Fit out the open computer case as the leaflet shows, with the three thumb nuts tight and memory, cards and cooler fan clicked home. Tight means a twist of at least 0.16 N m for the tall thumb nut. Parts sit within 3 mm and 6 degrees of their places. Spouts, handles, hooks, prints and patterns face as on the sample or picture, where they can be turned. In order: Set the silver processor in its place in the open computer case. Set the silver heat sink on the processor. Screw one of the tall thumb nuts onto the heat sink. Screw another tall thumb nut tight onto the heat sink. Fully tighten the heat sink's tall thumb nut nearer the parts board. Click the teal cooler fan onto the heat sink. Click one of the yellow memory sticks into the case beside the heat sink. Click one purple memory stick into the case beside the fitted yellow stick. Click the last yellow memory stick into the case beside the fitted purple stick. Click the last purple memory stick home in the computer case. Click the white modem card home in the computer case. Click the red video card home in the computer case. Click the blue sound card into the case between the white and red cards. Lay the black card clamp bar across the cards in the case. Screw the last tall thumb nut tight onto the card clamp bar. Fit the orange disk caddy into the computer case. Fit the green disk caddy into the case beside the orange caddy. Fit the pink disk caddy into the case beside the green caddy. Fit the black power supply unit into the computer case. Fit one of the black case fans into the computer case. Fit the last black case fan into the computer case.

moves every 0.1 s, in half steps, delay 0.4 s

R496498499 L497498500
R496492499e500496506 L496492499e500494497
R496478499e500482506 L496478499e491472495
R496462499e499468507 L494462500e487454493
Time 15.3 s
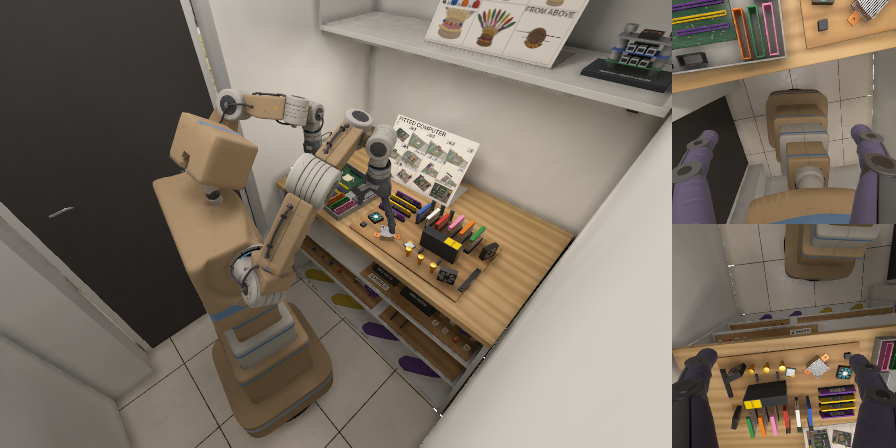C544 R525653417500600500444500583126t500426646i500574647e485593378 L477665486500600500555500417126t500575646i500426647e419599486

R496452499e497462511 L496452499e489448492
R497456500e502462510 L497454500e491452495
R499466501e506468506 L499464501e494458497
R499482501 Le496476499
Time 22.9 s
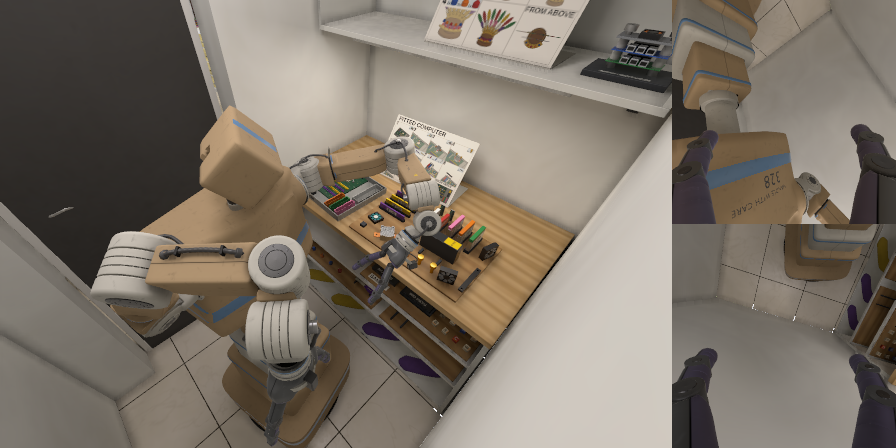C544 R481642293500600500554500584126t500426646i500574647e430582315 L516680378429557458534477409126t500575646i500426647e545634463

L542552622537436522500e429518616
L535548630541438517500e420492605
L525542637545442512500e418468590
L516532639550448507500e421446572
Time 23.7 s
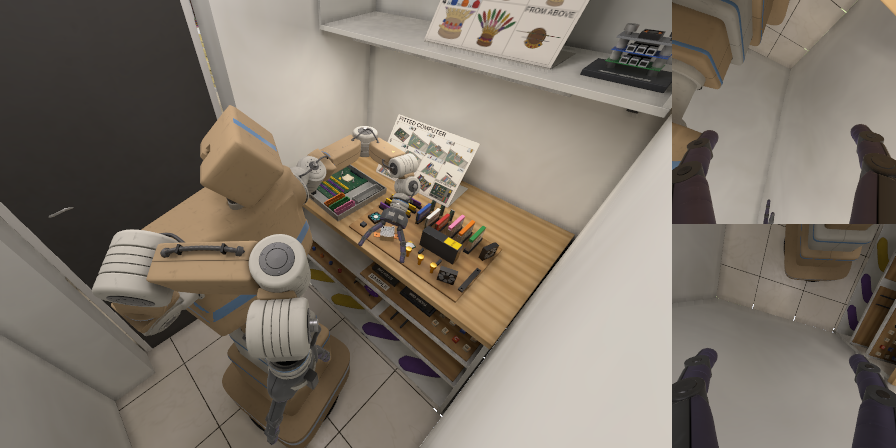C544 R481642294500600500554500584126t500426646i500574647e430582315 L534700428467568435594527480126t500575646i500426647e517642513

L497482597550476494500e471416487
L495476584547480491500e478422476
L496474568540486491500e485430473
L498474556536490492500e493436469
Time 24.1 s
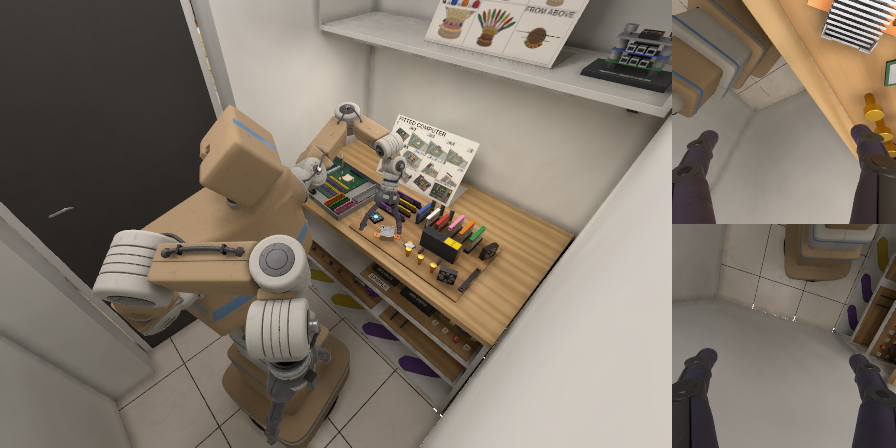C544 R481642294500600500554500584126t500426646i500574647e430583315 L536702455485590459595524518126t500575646i500426647e504623518

L496478541529492494500e497450468
L497480530525494495500e501460471
L498484520518498495500e503472478
L498488512511500497500
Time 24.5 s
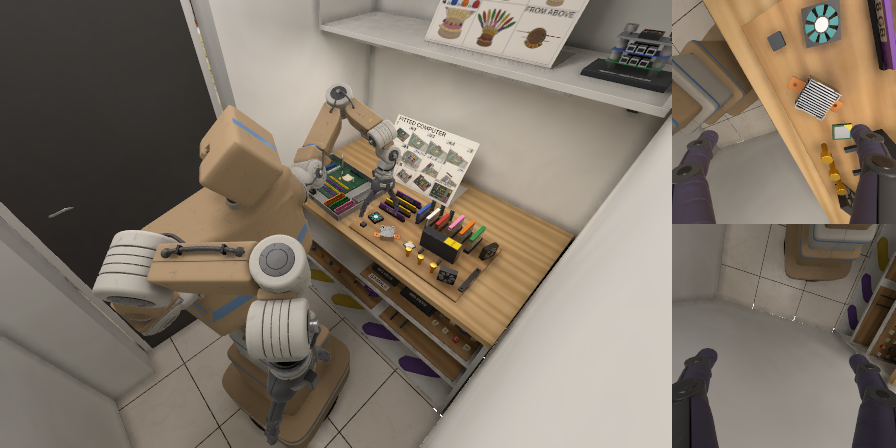C544 R481642293500600500555500584126t500426646i500574647e430582315 L536697472494599487593510535126t500575646i500426647e499607513

L496492505
hold
hold
hold
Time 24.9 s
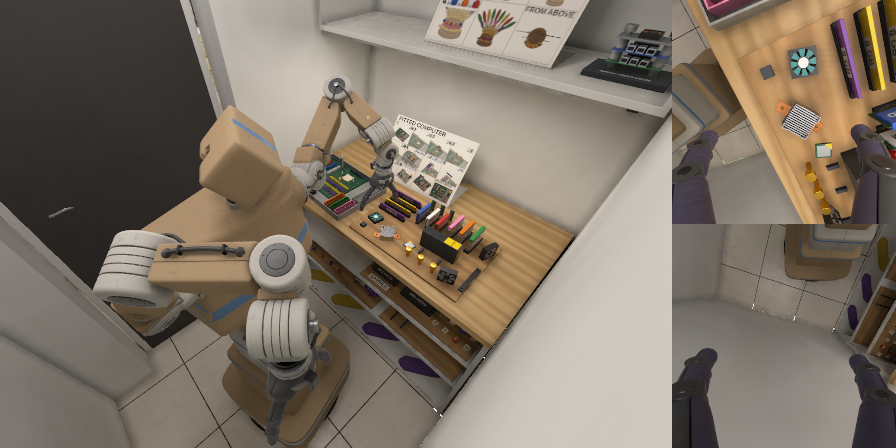C544 R481642293500600500554500584126t500426646i500574647e430582315 L536694477497600502592502538126t500575646i500426647e499601508

hold
hold
L496496499
L494494498
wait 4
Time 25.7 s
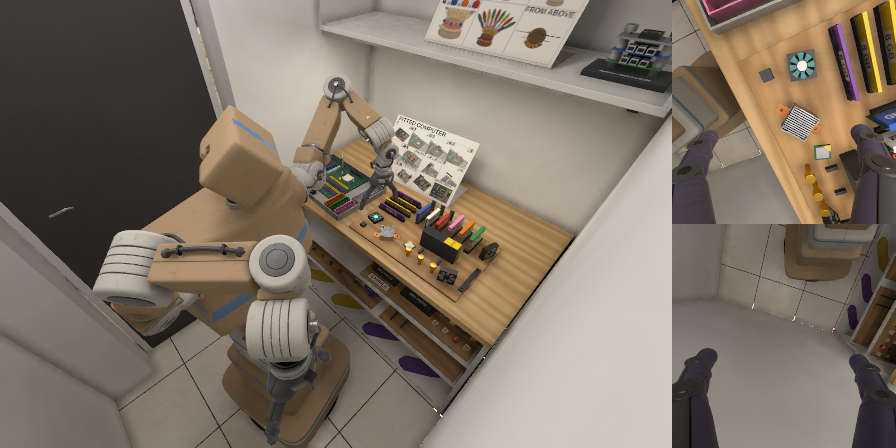C544 R481642293500600500554500584126t500426646i500574647e430582315 L536694477497600502592502538126t500575646i500426647e499600508

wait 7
L499498498500496500500t500499500i500501500
L509496490501480498500t500488500i500512500
L522496482501462498500
L533504475500446500500t500489500i500511500
L536514471500438500500t500493500i500511500
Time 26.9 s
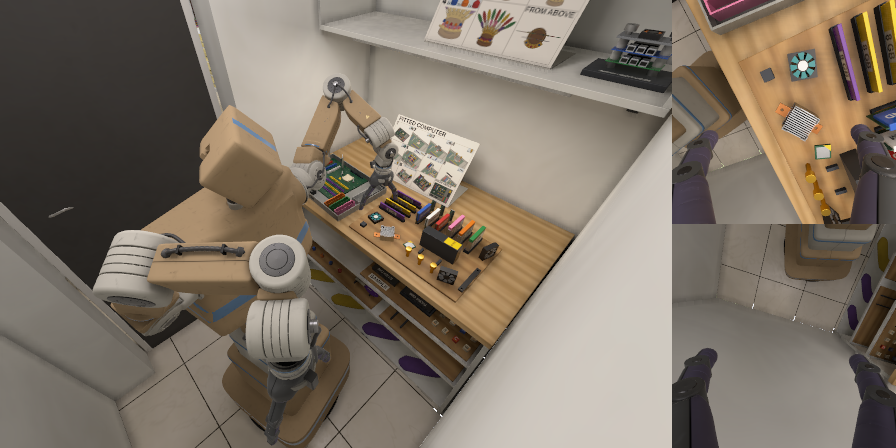C544 R481642293500600500554500584126t500426646i500574647e430582315 L536693477497600502592502539126t500574646i500426647e499600508

L536520471501438498500t500494500i500511500
L536524471501438498500t500495500i500511500
L537528469501436498500t500494500i500511500
L538528470501436498500t500493500i500511496
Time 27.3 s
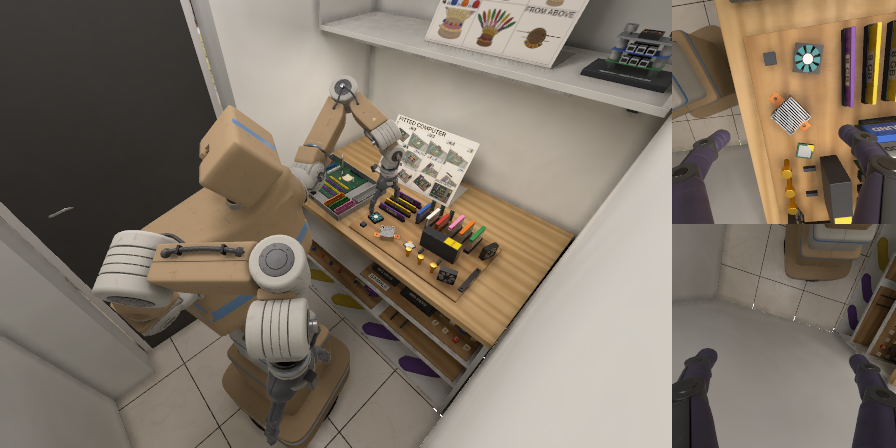C544 R481642293500600500554500584126t500426646i500574647e430583315 L543695472497600501571501570103t500560646i500441647e507602504

L536528471501438496500t500492499i500511491
L536530471499438496500t500492500i500513485
L537530469499438496500t500492497i500508490
L538534470499436496500t500492493i500504493
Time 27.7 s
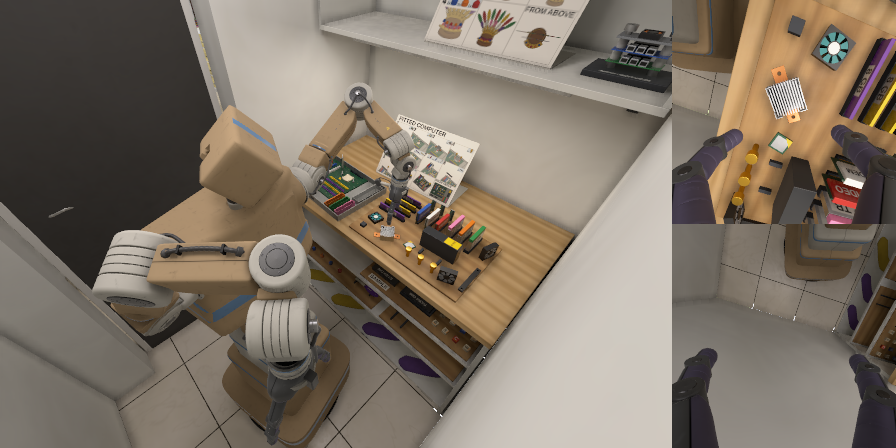C544 R481642293500600500554500584126t500426646i500574647e430582315 L552702466497600501531500595081t500553647i500455646e518606499

L538540470499436496500t500492491i500502497
L533546473499440498500t500493491
L522560482499460498500t500497495
L511570491499480498500t500498495i500500499
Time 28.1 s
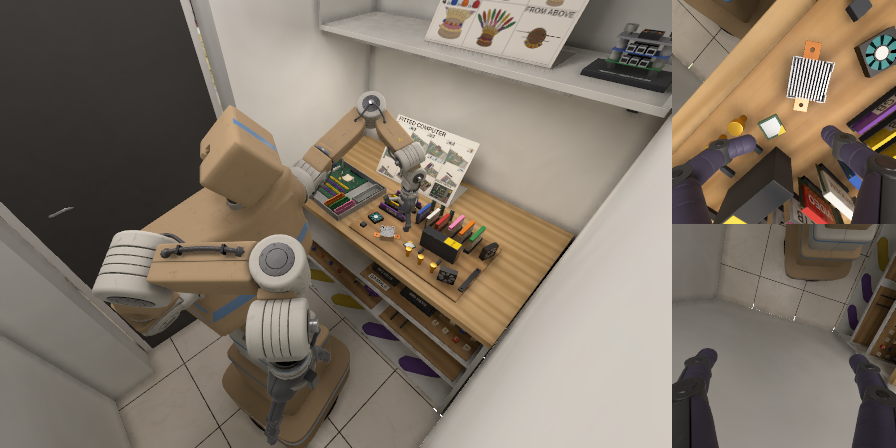C544 R481642293500600500554500584126t500426646i500574647e430582315 L561709459499600501484499599058t500542643i500468633e527610491

L501560496t500498496
L498538499501498498500t500497497
L496516501t500498502i500505499
Lt500500501i500499500
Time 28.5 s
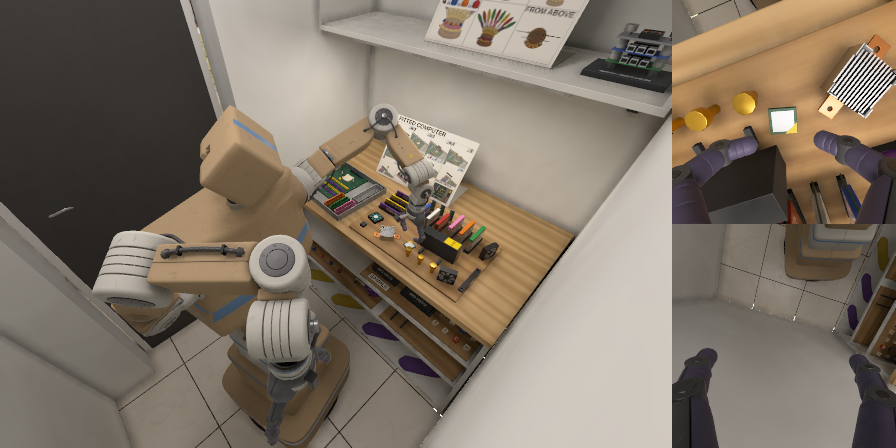C544 R481642293500600500554500584126t500426646i500574647e430582315 L567723455499600501454499589050t500535634i500469631e535618485

Lt500499498i500499500
hold
L498498501
L496508501498502499500
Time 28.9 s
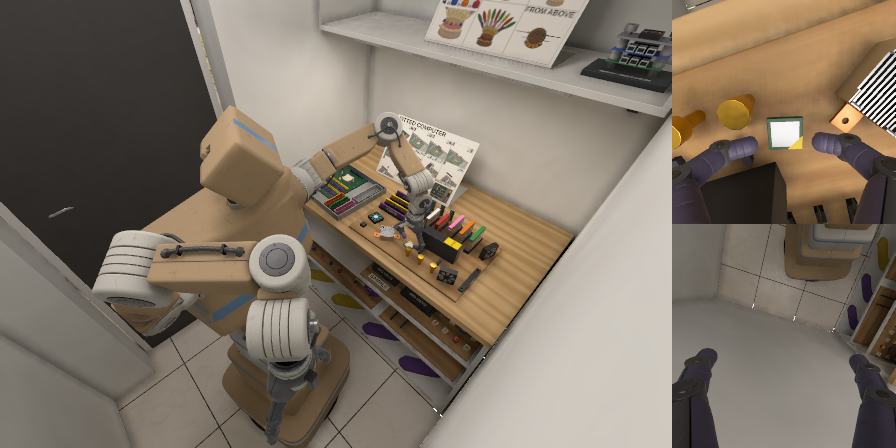C544 R481642293500600500554500584126t500426646i500574647e430582315 L567729455500600501453499588046t500533633i500471630e537621483

L494518500
L496524499
L498522499
L498512499
hold
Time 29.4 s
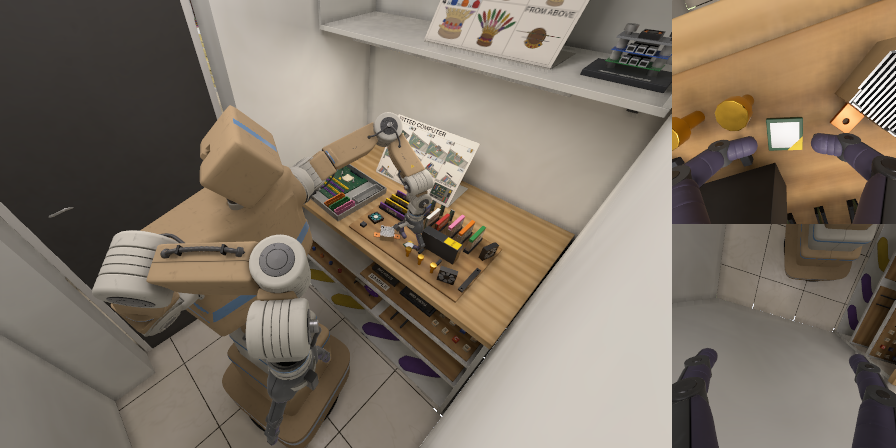C544 R481642293500600500554500584126t500426646i500574647e430582315 L566731455500600500454500589046t500532630i500469630e537622483

hold
Lt500496500i500505500
hold
hold
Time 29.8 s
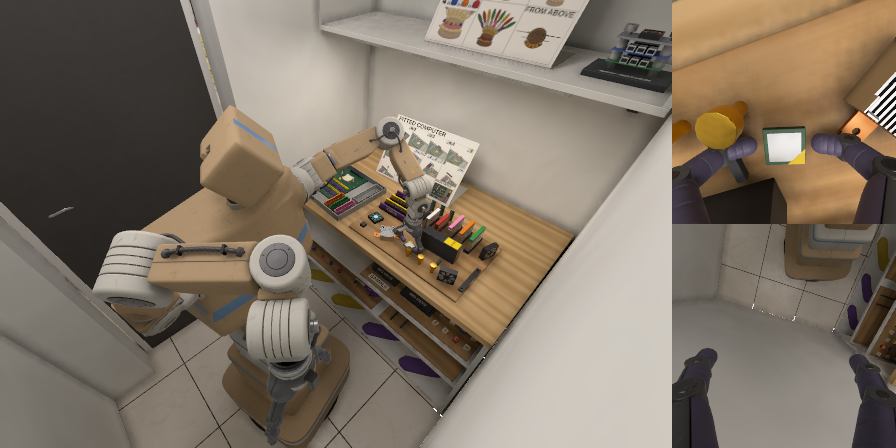C544 R481642293500600500554500584126t500426646i500574647e430582315 L566735455500600500454500589047t500532630i500469630e538624482

Lt500494500i500505500
hold
Li500504500
Lt500501500i500501500
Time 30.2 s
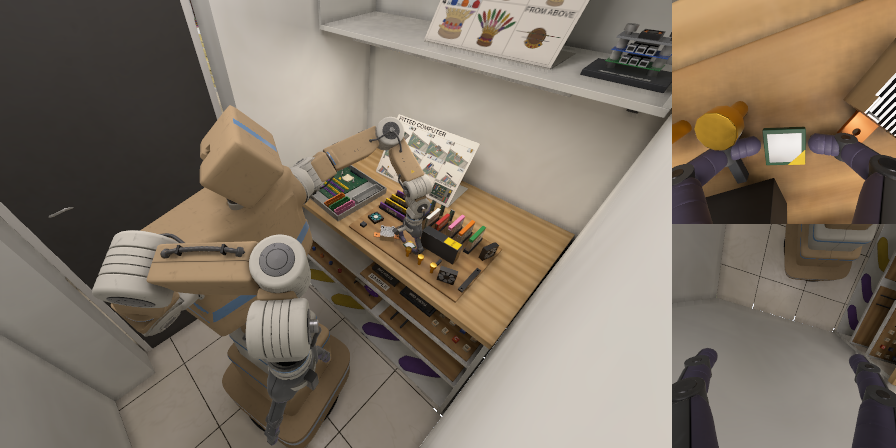C544 R481642293500600500554500584126t500426646i500574647e430582315 L566735455500600500454500589039t500529630i500473630e538624482

Lt500499499i500504499
Li500505498
Lt500497499i500506498
Lt500496499
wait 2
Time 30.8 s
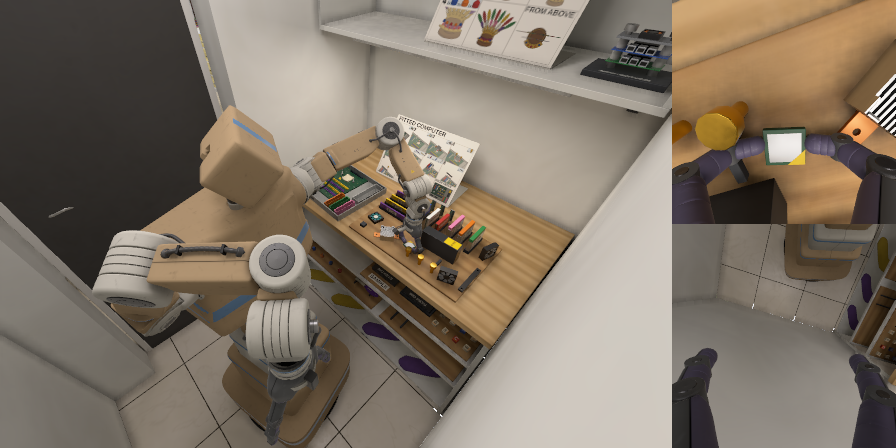C544 R481642293500600500554500584126t500426646i500574647e430582315 L566735455500600500454500589032t500526630i500477630e538624482

L498492501
L498486501
L498480499
L497472503500498500500
L487454523500490500500
L475440547500480500500
L463448572500468500500
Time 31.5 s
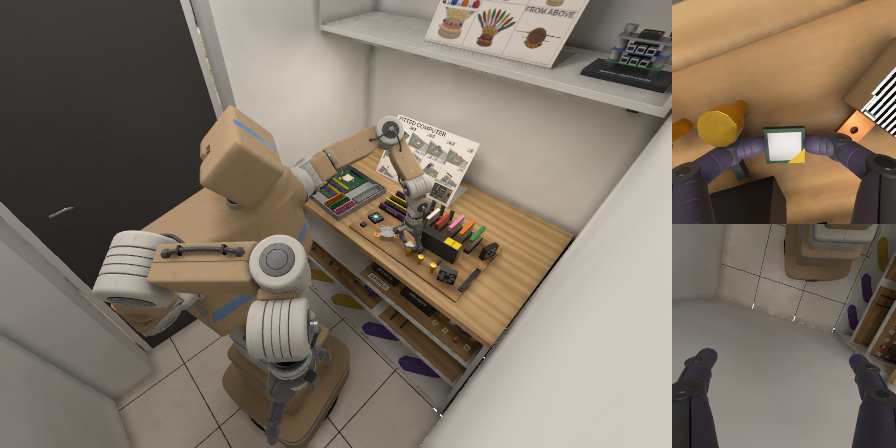C544 R481642293500600500554500584126t500426646i500574647e430582315 L566733455500600500454500589032t500525630i500477630e537623483

L453462590502460501500e437512589
L452478590502460501500e437512577
L451488585502460501500e439492555
L449490591502458501500e439466536
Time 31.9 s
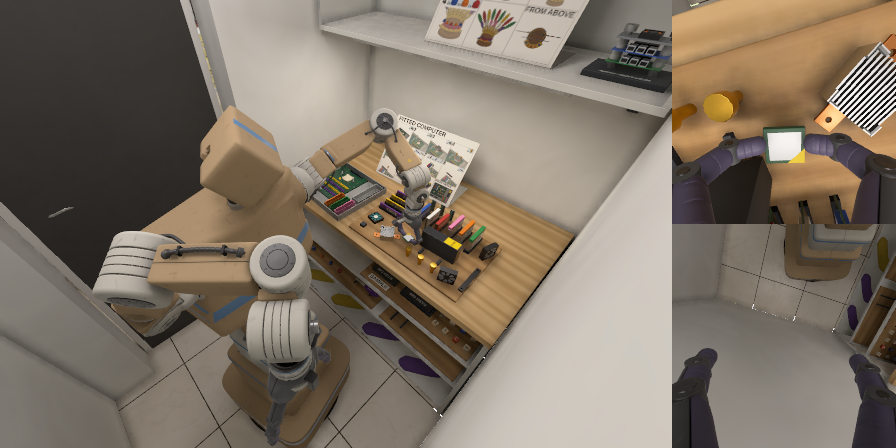C544 R481642293500600500554500584126t500426646i500574647e430582315 L563724462500600499445501583032t500525630i500477630e529621496

L447490599502456501500
L445490598502456501500
L445490598501458502500
L447490599501458502500
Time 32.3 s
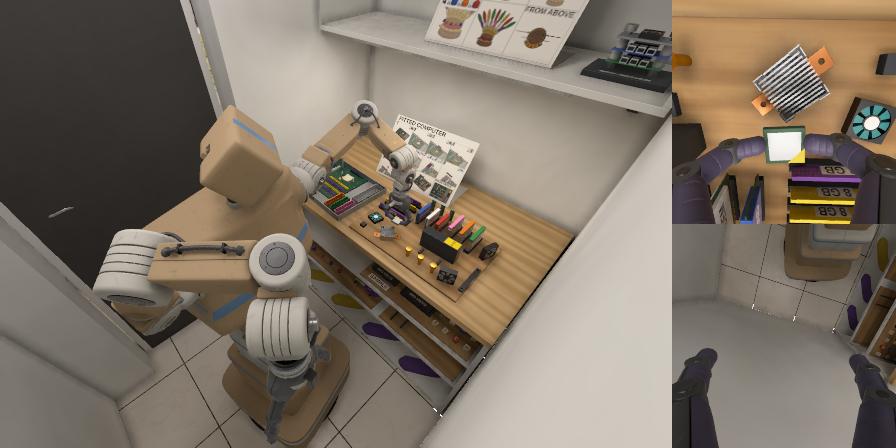C544 R481642294500600500555500584126t500426646i500574647e430583315 L553720481500600499422501563032t500525630i500477630e514619510

L447490597502456501500
L447490599502454501500
L447490597502456501500
L447490597502458501500
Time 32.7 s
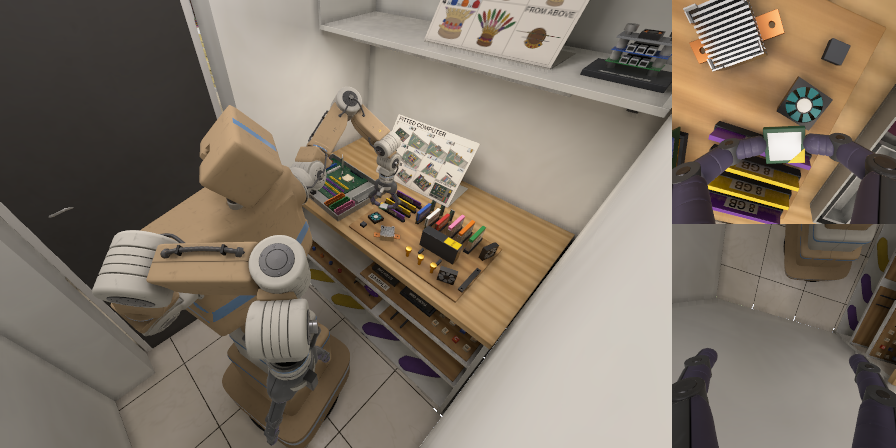C544 R481642294500600500555500584126t500426646i500574647e430583315 L542718503500600499406500534032t500525630i500477630e500610514

L447490597500458500500
L450488595500456500500
L450488595502456501500
L447490599502456501500
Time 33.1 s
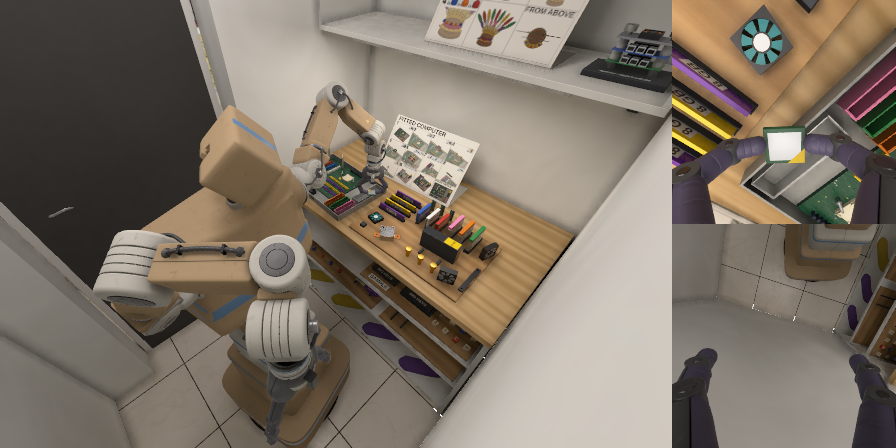C544 R481642294500600500554500584126t500426646i500574647e430583315 L531717524500600500400500501032t500525630i500477630e490607516

L447490597502458501500
L448494595502458501500
L452502590502458501500
L464510569502470501500
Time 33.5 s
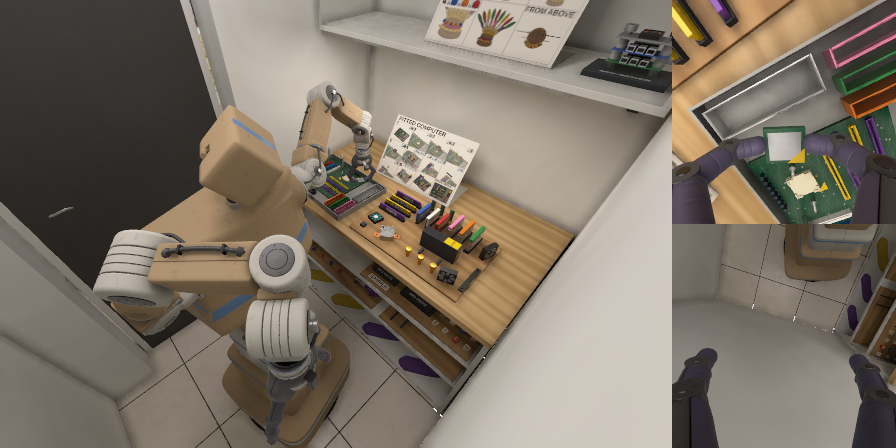C544 R481642294500600500554500584126t500426646i500574647e430583315 L521715545500600499405500469032t500525630i500477630e484609518

L476516543502482501500
L487512521502490501500
hold
hold
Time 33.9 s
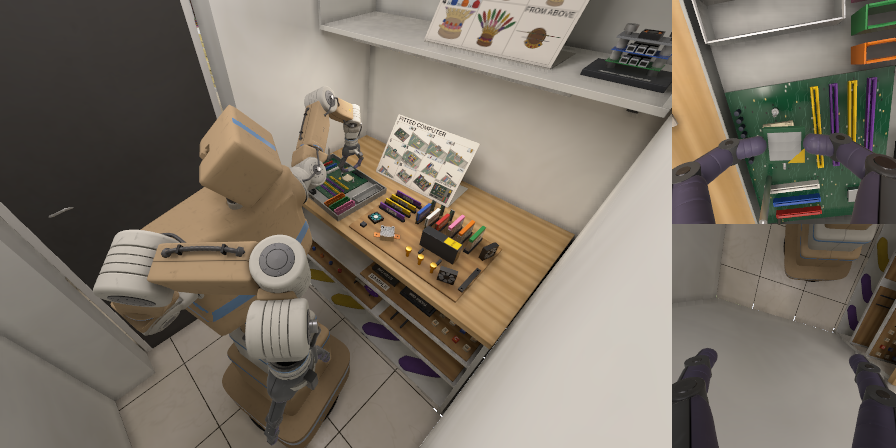C544 R481642294500600500554500584126t500426646i500574647e431583315 L510716565500600500419500441032t500525630i500477630e484617522

L499518498
L503540497501502498500
L505546497
L505540497
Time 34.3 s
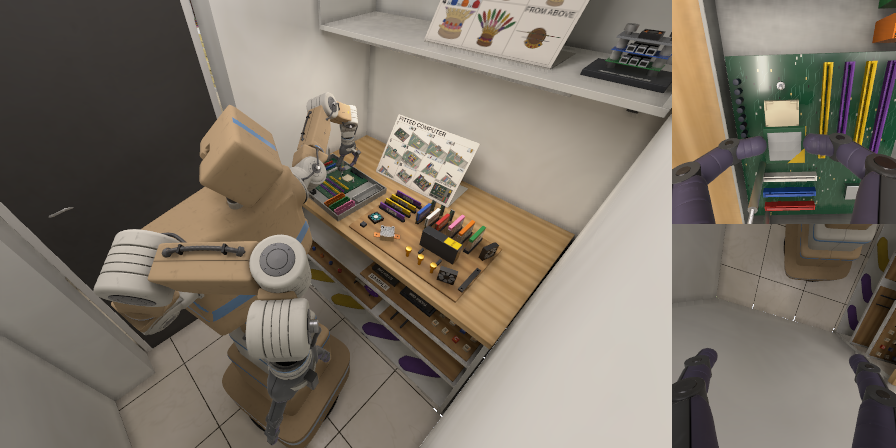C544 R481642293500600500554500584126t500426646i500574647e431583315 L509718570500600500423500436032t500525630i500477630e484620523

L502522499
L499504498
hold
hold
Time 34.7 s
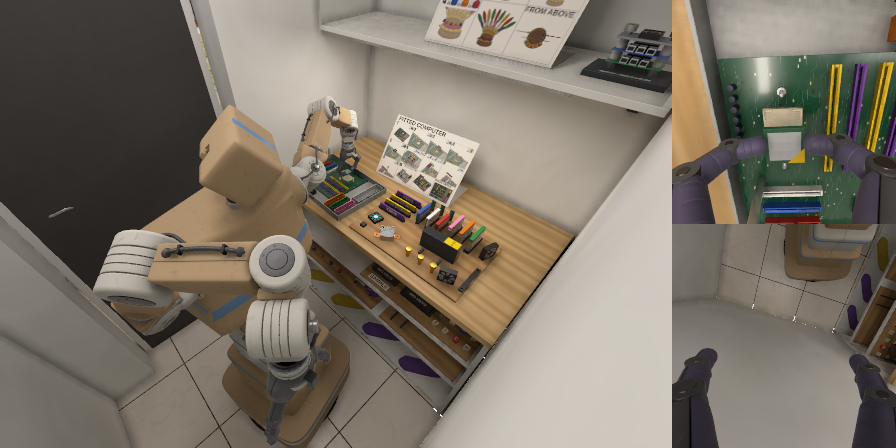C544 R481642294500600500554500584126t500426646i500574647e431583315 L510726569500600500423500437032t500525630i500477630e485626525

L498504501500502500500
L498512501
L498514499
L498512499
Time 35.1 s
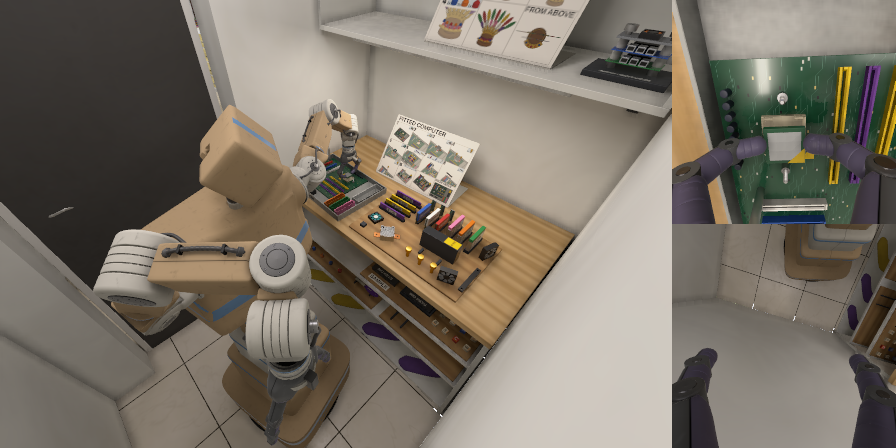C544 R481642293500600500554500584126t500426646i500574647e430583315 L510728569500600500423500437032t500525630i500477630e485627525

L498506499
hold
hold
hold
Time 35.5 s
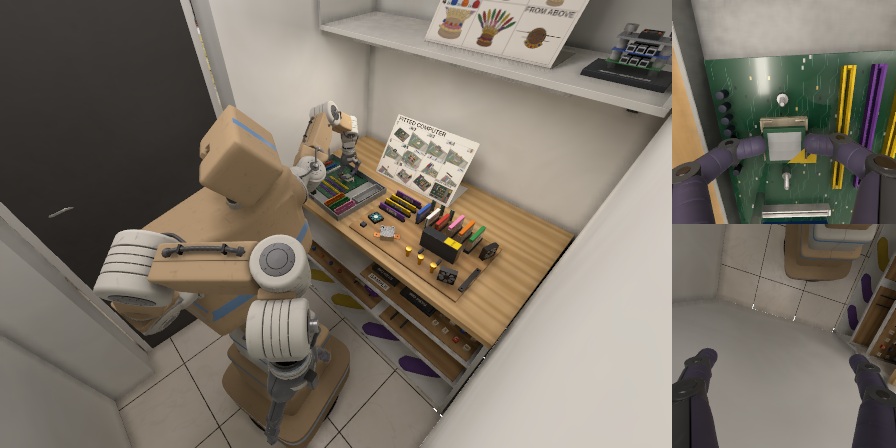C544 R481642294500600500554500584126t500426646i500574647e431583315 L510731569500600500422500437032t500525630i500477630e486629525

Lt500498499i500503499
Lt500501500i500501500
Lt500502500i500498500
Lt500505500i500495500
Lt500506500i500492500
hold
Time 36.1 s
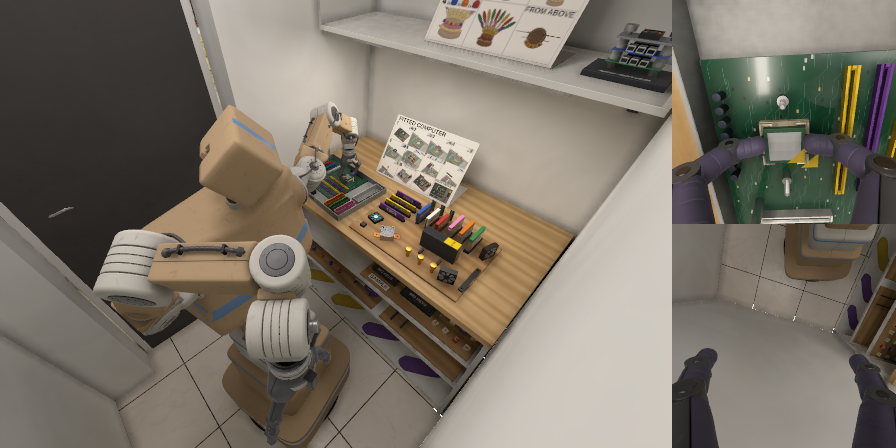C544 R481642294500600500554500584126t500426646i500574647e430583315 L510732569500600500422500437032t500525630i500477630e486630525

hold
hold
L496488499
L496472499
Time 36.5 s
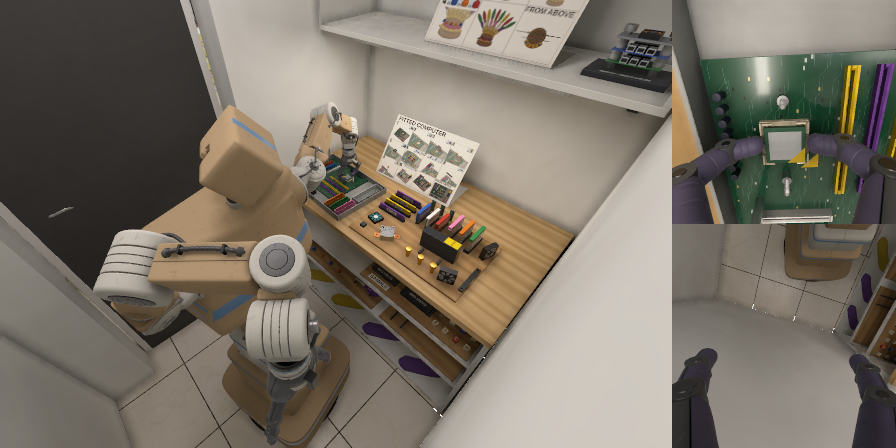C544 R481642294500600500554500584126t500426646i500574647e431583315 L510732569500600500422500437042t500530630i500472630e486630525

L498458499
L498454499
L499464498
L497482497
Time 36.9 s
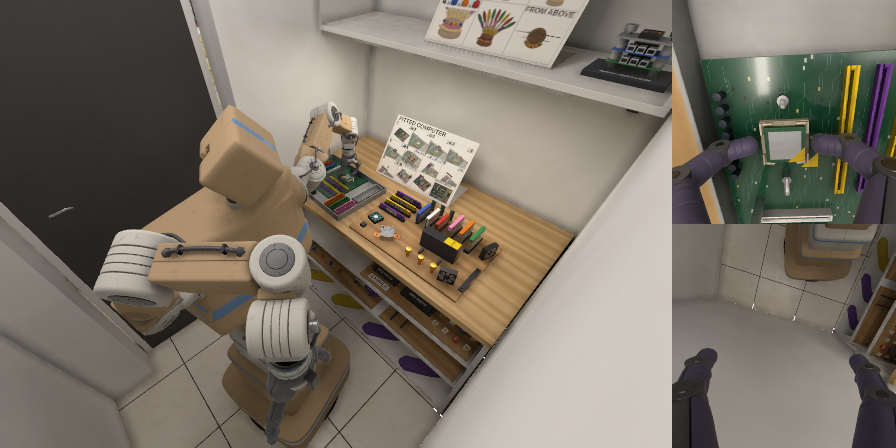C544 R481642294500600500554500584126t500426646i500574647e430583315 L510731569500600500422500437046t500532630i500469630e486628525

hold
hold
hold
Lt500503502i500496503
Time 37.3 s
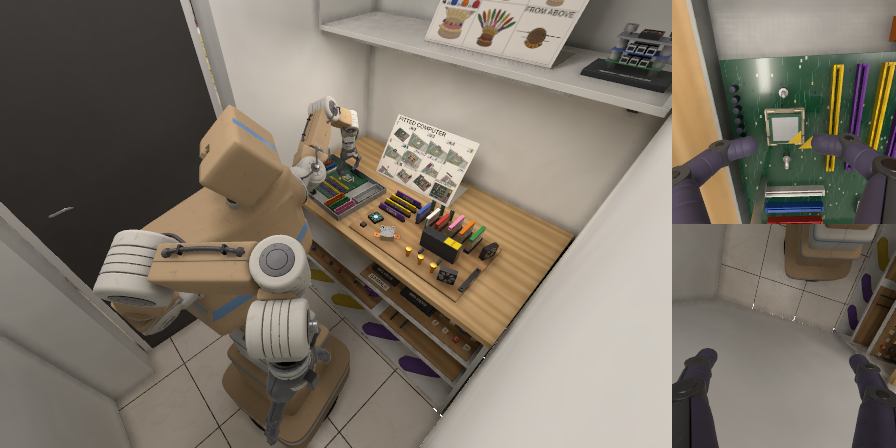C544 R481642293500600500554500584126t500426646i500574647e430583315 L510723569500600500422500437046t500532630i500469630e485623524

Lt500518508i500480510
Lt500545507i500454509
Lt500557498i500439498
Lt500547490i500449488
Li500471487
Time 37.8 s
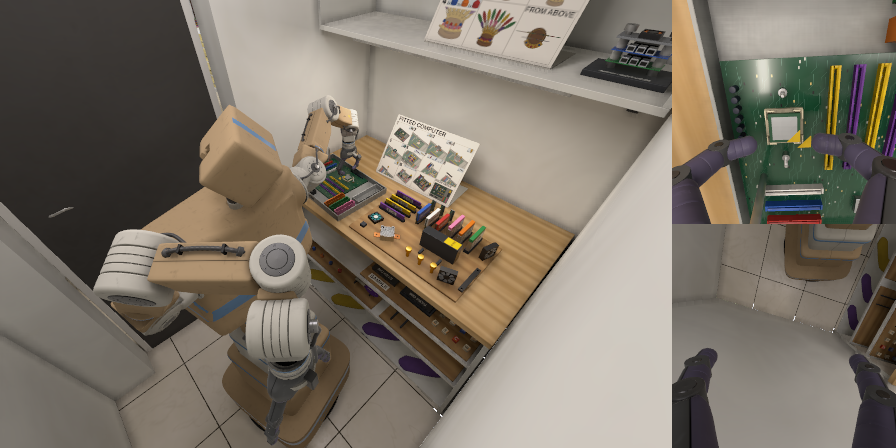C544 R481642294500600500554500584126t500426646i500574647e430583315 L510723569500600500422500437057t500537633i500463634e485623524

Lt500512493
hold
hold
L505482478500514500500t500489509i500513508
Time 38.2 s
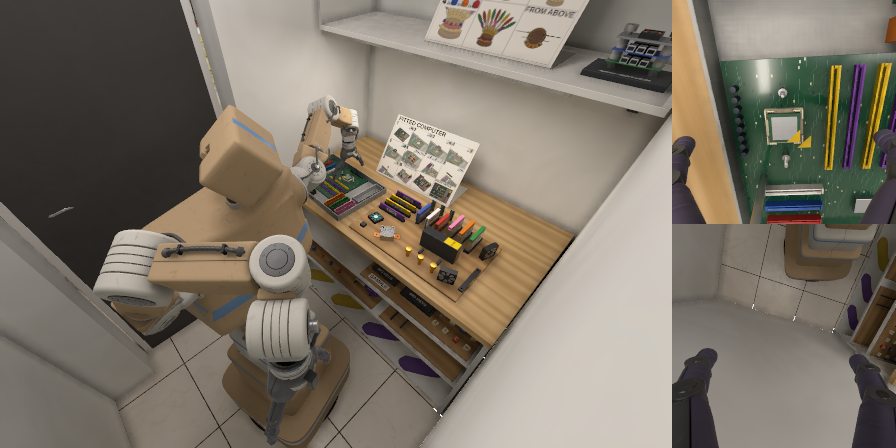C544 R481642294500600500554500584126t500426646i500574647e430583315 L510723569500600500422500437126t500596630i500402631e485623524

L513468456500530500500
L523470432500546500500t500488509i500513508e502446480
L528478415500558500500t500487509i500510507
L531486407498562499500t500489508i500512508
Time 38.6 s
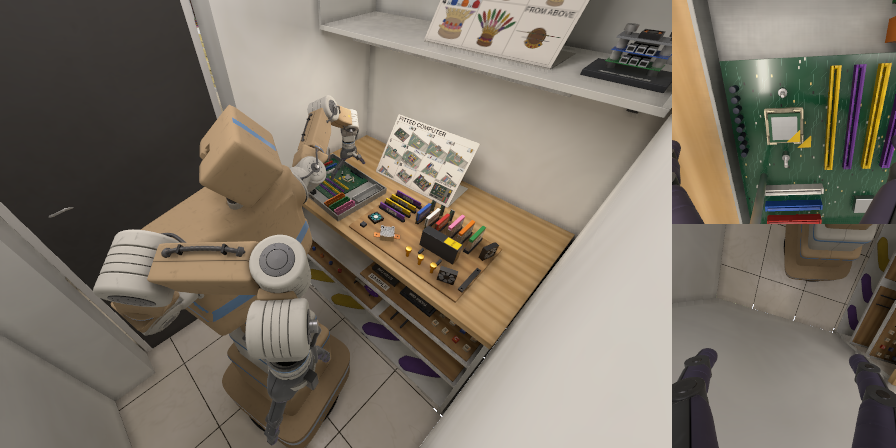C544 R481642294500600500554500584126t500426646i500574647e430583315 L511722568500600500420500441126t500599629i500401631e484621523

L533492407498564499500t500489507i500512507
L533494406498566499500t500490505i500513506
L531492407498564499500t500491503i500512503
L531492405500564500500t500493501i500510501
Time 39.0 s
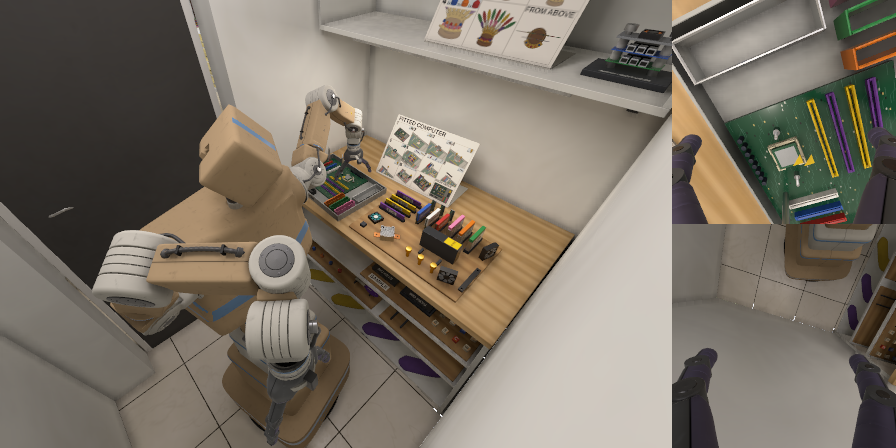C544 R481642293500600500554500584126t500426646i500574647e430583315 L517717551500600501403500477126t500582641i500416641e484610519

L531492405500564500500t500495500i500513500
L533494407498564499500t500495500i500512500
L532496409498564501500t500491500i500512500
L533496407498564499500t500491500i500512500
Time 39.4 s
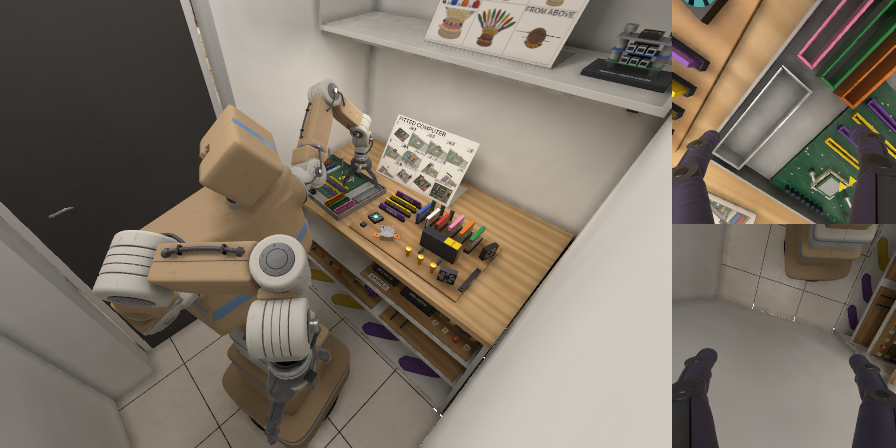C544 R481642294500600500554500584126t500426646i500574647e430582315 L524716530500600501403500526122t500571646i500432647e488604514

L531498405498564499500t500491500i500512500
L531496405500564500500t500493500i500511500
L531496405500564500500t500493500i500505500
L533496407498564499500t500492500i500504500e555514477
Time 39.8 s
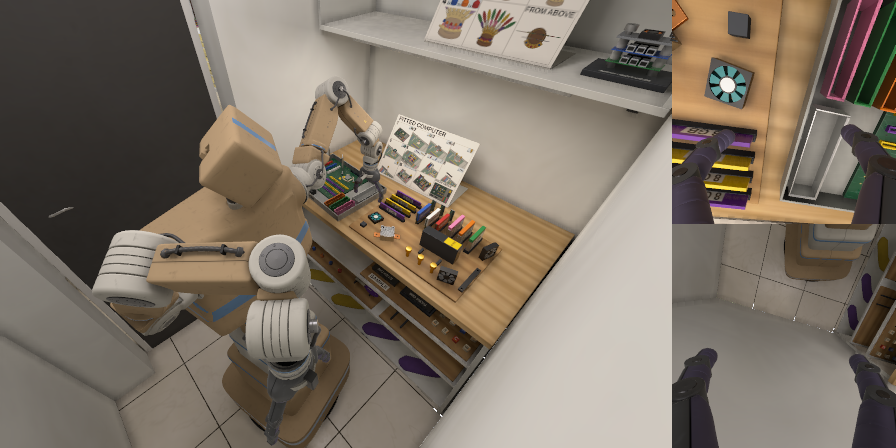C544 R481642294500600500554500584126t500426646i500574647e430582315 L532716510500600500427500568098t500561646i500446647e495602511

L533498407498564499500t500491500e559516472
L530504409498560499500t500491500
L528510415498558499500t500501500i500506500
L522516436498544499500t500500499i500501500
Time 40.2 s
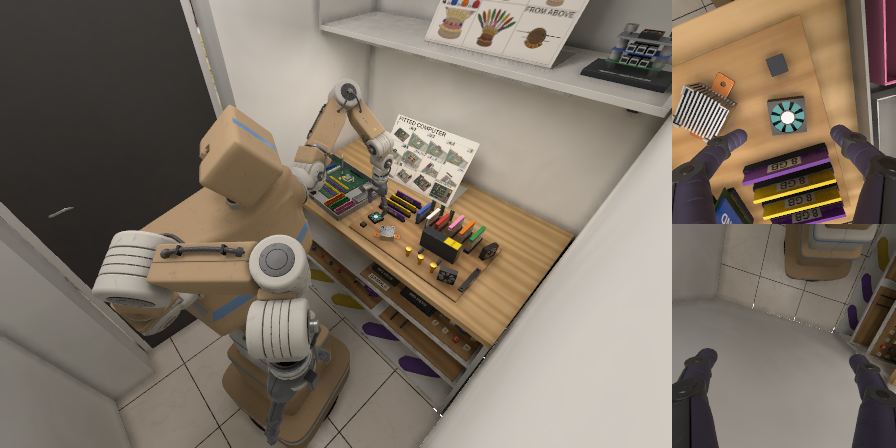C544 R481642293500600500554500584126t500426646i500574647e430582315 L540716489500600501468499595080t500552646i500456647e506604507

L512518460499526498500t500499499
L504510480499512498500t500496500
Lt500498500i500503500
L498496499t500498500i500499500
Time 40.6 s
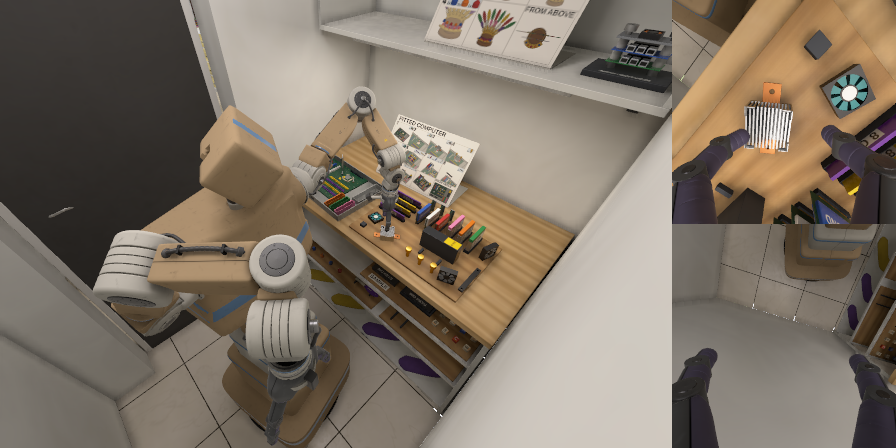C544 R482642293500600500554500584126t500426646i500574647e430582315 L546719472499600501509500600071t500547646i500460647e519610501

Li500499500
hold
hold
L497506503500502500500
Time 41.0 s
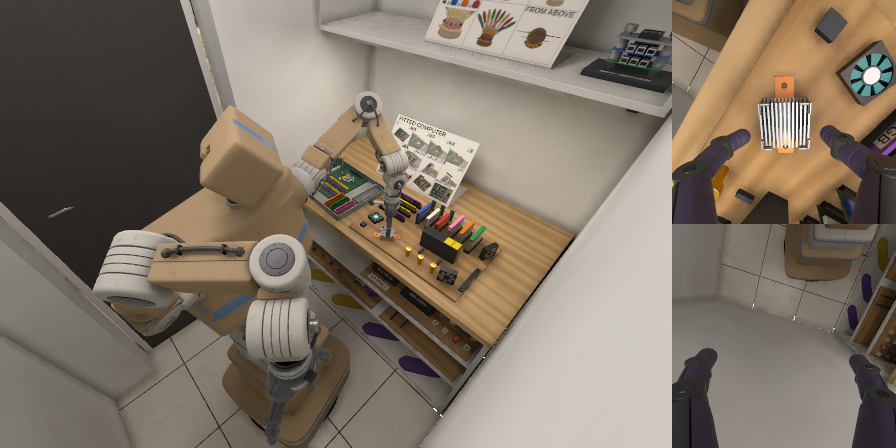C544 R481642294500600500554500584126t500426646i500574647e430582315 L547720470500600500514500599067t500544646i500460647e521611500

L497516503
L497522503500502500500
L498522501
L498520499
L496518499
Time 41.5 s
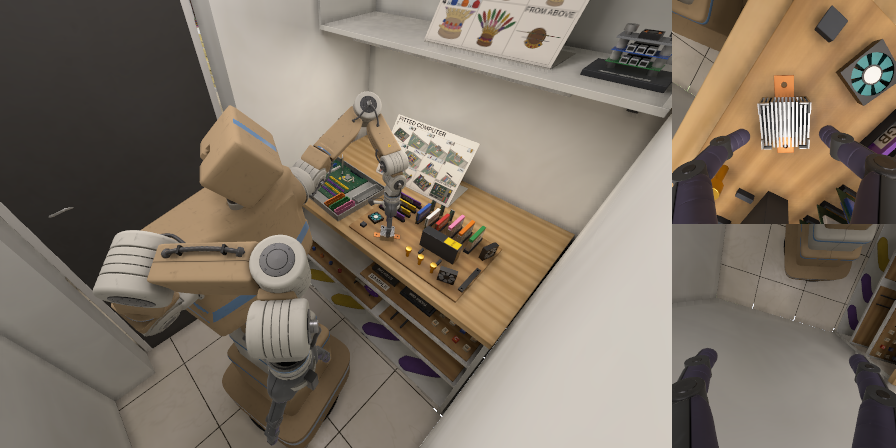C544 R481642293500600500554500584126t500426646i500574647e430582315 L547722470500600500515500599068t500543646i500458646e522613500

L496510499
hold
hold
L498496501
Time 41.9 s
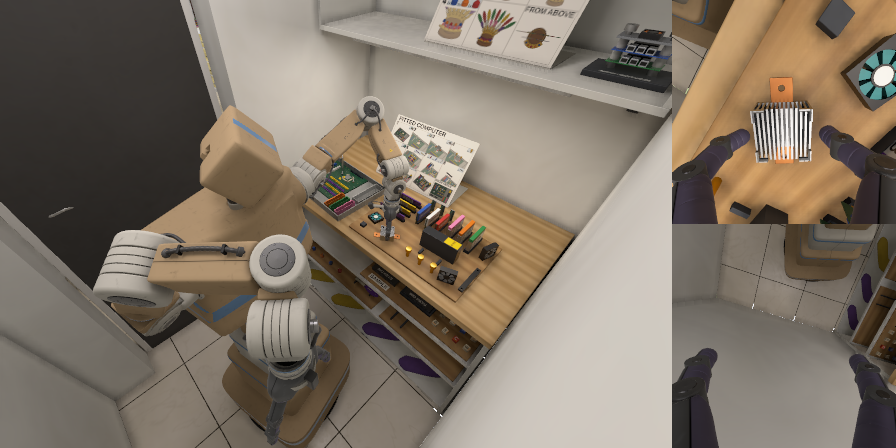C544 R481642293500600500554500584126t500426646i500574647e430582315 L547727470499600500515500599068t500543646i500458646e524617500

hold
Lt500495500i500505500
hold
Lt500495500i500505500
Lt500495500i500505500
Lt500495500i500505500
